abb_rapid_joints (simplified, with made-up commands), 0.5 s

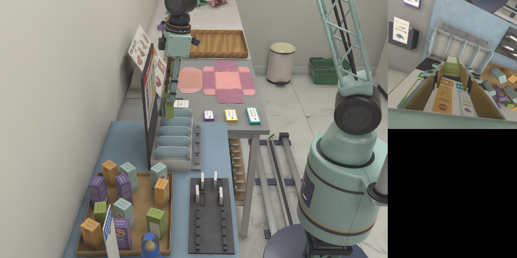R joints 19 20 117 9 37 -39, 658 -184 225, 14 6 -99, -22 98 3, 44. Torso joints 63. Camera 556 1067 914, 1 -83 -56, -100 -1 0
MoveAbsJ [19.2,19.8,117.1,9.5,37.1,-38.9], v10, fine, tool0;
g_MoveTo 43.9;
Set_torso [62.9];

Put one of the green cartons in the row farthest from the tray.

MoveAbsJ [23.0,22.0,115.4,5.4,35.3,-27.3], v150, fine, tool0;
g_MoveTo 41.0;
